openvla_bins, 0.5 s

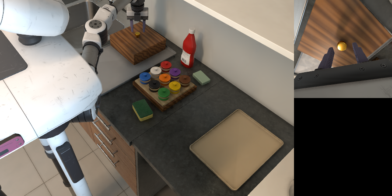R -49 -378 1444, 0 67 74, 100 2 -1, 52. Base. Camera 951, 1 -67 -75

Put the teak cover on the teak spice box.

125 142 143 128 128 128 121 128 128 128
